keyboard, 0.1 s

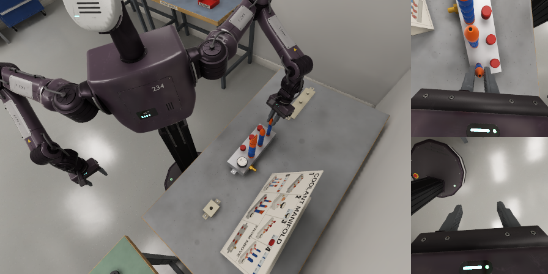R -616 877 340, 0 100 0, -79 0 -62, 68. L 208 829 563, -27 95 -18, -54 0 84, 17. Base. Camera 1848, -10 85 51, 99 12 0

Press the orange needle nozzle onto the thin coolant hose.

L> f3 s1 x9
